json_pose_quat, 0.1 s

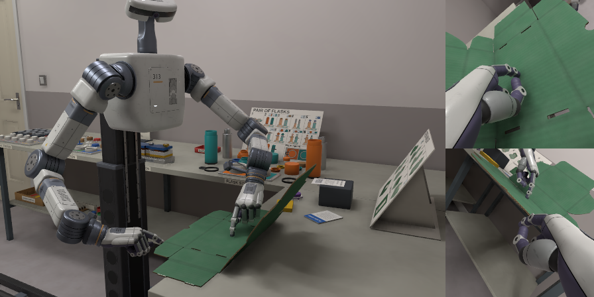R 324 -322 751, 37 33 -87, 65 58 50, 0, tips 33 78 95, 29 109 121, 6 40 64, -10 38 59, -22 37 54. L 508 -86 806, 1 -4 -100, -22 98 -4, 0, tips 33 -78 94, 29 -113 120, 6 -40 64, -10 -38 59, -22 -37 55. Base. Camera 1059 -1053 1280, -53 82 -20, 84 55 0
{"right": {"position": [0.324, -0.322, 0.751], "rotation": [0.106, 0.395, 0.882, 0.235], "gripper": 0.000, "thumb": [0.033, 0.078, 0.095], "index": [0.029, 0.109, 0.121], "middle": [0.006, 0.040, 0.064], "ring": [-0.010, 0.038, 0.059], "little": [-0.022, 0.037, 0.054]}, "left": {"position": [0.508, -0.086, 0.806], "rotation": [0.002, -0.110, 0.994, -0.022], "gripper": 0.000, "thumb": [0.033, -0.078, 0.094], "index": [0.029, -0.113, 0.120], "middle": [0.006, -0.040, 0.064], "ring": [-0.010, -0.038, 0.059], "little": [-0.022, -0.037, 0.055]}, "base": [0.000, 0.000, 0.000]}

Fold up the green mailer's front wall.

{"right": {"position": [0.333, -0.316, 0.742], "rotation": [0.108, 0.403, 0.878, 0.235], "thumb": [0.032, 0.078, 0.095], "index": [0.029, 0.110, 0.121], "middle": [0.005, 0.040, 0.064], "ring": [-0.010, 0.037, 0.059]}, "left": {"position": [0.507, -0.085, 0.796], "rotation": [0.001, -0.109, 0.994, 0.000], "thumb": [0.032, -0.078, 0.095], "index": [0.029, -0.109, 0.121], "little": [-0.021, -0.037, 0.055]}}
